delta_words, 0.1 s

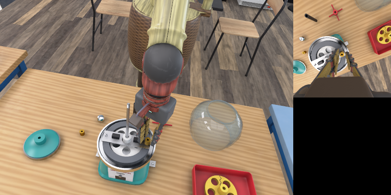R 56 533 339, 0 100 0, 85 0 -53, 24. Base. Camera 1422, 7 73 68, 100 -9 0

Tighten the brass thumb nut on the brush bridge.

R right 0 ccw 13 close 17 B500500500
